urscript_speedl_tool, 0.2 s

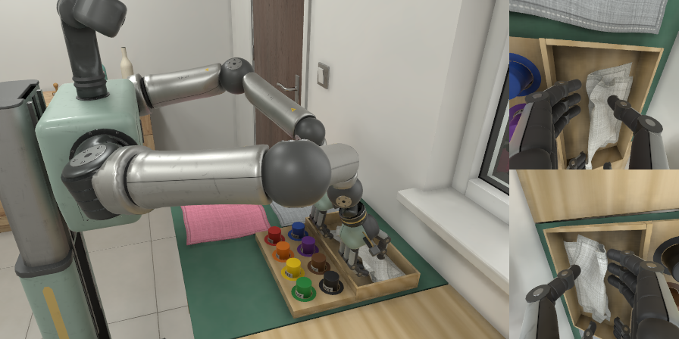R 270 654 762, 36 93 10, -89 38 -25, 40, tips 0 -30 145, 23 28 146, 0 28 147, -23 28 146. L 216 664 923, 27 96 8, 93 -28 25, 40, tips 0 30 145, 23 -27 147, 0 -28 147, -23 -28 147. Base. Camera 721, -1 46 89, 100 2 0

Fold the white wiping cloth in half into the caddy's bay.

speedl(in_tool([0.000, 0.011, -0.036, 0.00, 0.00, 0.00]), a=5) # right
rq_move(173) # right
set_thumb([0.000, 0.000, 0.000]) # right
set_index([0.000, 0.000, 0.000]) # right
set_middle([0.000, 0.000, 0.000]) # right
set_ring([0.000, 0.000, 0.000]) # right
speedl(in_tool([0.001, -0.003, -0.032, 0.00, 0.00, 0.00]), a=5) # left
rq_move(173) # left
set_thumb([0.000, 0.000, 0.000]) # left
set_index([0.000, 0.000, 0.000]) # left
set_middle([0.000, 0.000, 0.000]) # left
set_ring([0.000, 0.000, 0.000]) # left
set_base([0.000, 0.000, 0.00])
